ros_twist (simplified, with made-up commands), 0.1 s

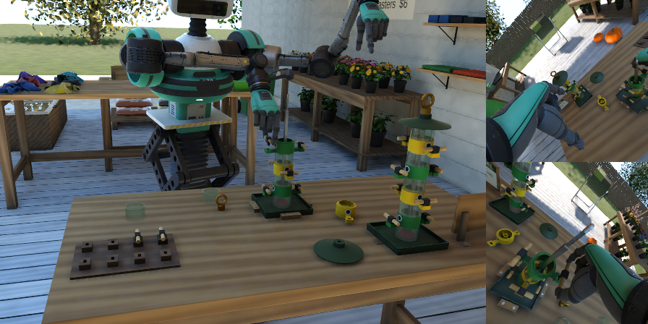R 502 1 227, 0 1 -100, 95 -30 0, 38, tips 15 11 124, 15 84 126, 7 45 65, -10 42 57, -22 41 52. L 557 301 480, 0 -1 -100, -88 48 0, 72, tips 15 12 123, 15 -106 124, 6 -43 74, -10 -40 66, -21 -39 60. Base. Camera 1486 -736 546, -79 52 -31, 54 84 3

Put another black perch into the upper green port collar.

right_twist: {linear: {x: 0.001, y: 0.001, z: -0.017}, angular: {x: 0.00, y: 0.00, z: 0.00}}
right_gripper: {position: 0.023}
right_thumb: {thumb_x: 0.000, thumb_y: 0.000, thumb_z: 0.000}
right_index: {index_x: 0.000, index_y: 0.000, index_z: 0.000}
right_middle: {middle_x: 0.000, middle_y: 0.000, middle_z: 0.000}
right_ring: {ring_x: 0.000, ring_y: 0.000, ring_z: 0.000}
right_little: {little_x: 0.000, little_y: 0.000, little_z: 0.000}
left_twist: {linear: {x: 0.000, y: 0.000, z: 0.000}, angular: {x: 0.00, y: 0.00, z: 0.00}}
left_gripper: {position: 0.071}
left_thumb: {thumb_x: 0.000, thumb_y: 0.000, thumb_z: 0.000}
left_index: {index_x: 0.000, index_y: 0.000, index_z: 0.000}
left_middle: {middle_x: 0.000, middle_y: 0.000, middle_z: 0.000}
left_ring: {ring_x: 0.000, ring_y: 0.000, ring_z: 0.000}
left_little: {little_x: 0.000, little_y: 0.000, little_z: 0.000}
cmd_vel: {linear: {x: 0.000, y: 0.000}, angular: {z: 0.00}}
